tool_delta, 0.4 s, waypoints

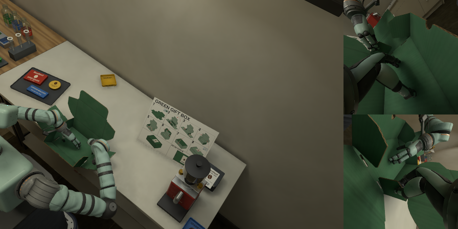R -160 1386 829, 26 90 35, -82 1 57, 0, tips 13 35 104, 17 44 104, 4 44 105. L -309 1442 860, 4 100 -1, -93 4 37, 81, tips 13 7 102, 18 -90 104, 4 -83 106. Base. Camera 2316, 15 77 62, 98 -19 0

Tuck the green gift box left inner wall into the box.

R522502505499468502500t505533479i499480488m500487492 L499501512497501499500t502500500m498490500 B500500500
